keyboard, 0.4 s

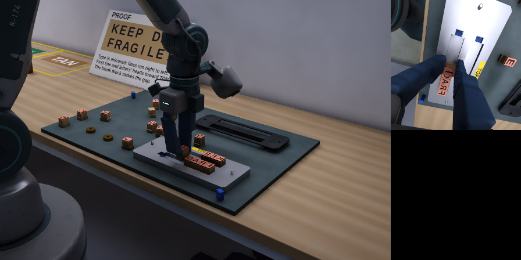R -21 460 920, -1 100 0, 61 0 79, 20. Base. Camera 523, 1 41 91, 100 -1 0

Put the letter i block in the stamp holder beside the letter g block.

> d1 f9 s2 x20
